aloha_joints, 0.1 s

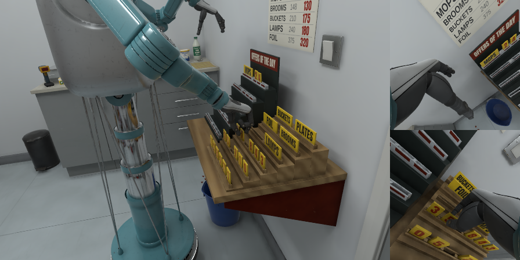R joints 36 48 -84 98 -5 -53 93, 425 -246 86, 12 -1 -99, 99 -9 12, 5, tips 15 32 125, 15 61 125, 6 44 74. L joints 48 46 -38 129 43 -101 53, 432 220 398, 0 0 -100, -100 0 0, 96, tips 15 12 123, 21 -106 124, 4 -106 125. Torso joints 542. Base. Camera 164 -1015 479, 11 90 -42, 98 -16 -9
[0.833, 0.808, -0.670, 2.249, 0.744, -1.760, 0.931, 1.00, 0.015, 0.012, 0.123, 0.021, -0.106, 0.124, 0.004, -0.106, 0.125, 0.630, 0.833, -1.462, 1.708, -0.089, -0.930, 1.618, 0.05, 0.015, 0.032, 0.125, 0.015, 0.061, 0.125, 0.006, 0.044, 0.074, 0.542, 0.000, 0.000, 0.000]

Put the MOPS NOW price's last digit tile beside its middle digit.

[0.833, 0.808, -0.670, 2.249, 0.744, -1.760, 0.930, 1.00, 0.015, 0.012, 0.123, 0.021, -0.106, 0.124, 0.004, -0.106, 0.125, 0.627, 0.829, -1.461, 1.700, -0.093, -0.926, 1.620, 0.00, 0.015, 0.038, 0.125, 0.015, 0.056, 0.125, 0.006, 0.044, 0.074, 0.542, 0.000, 0.000, 0.000]
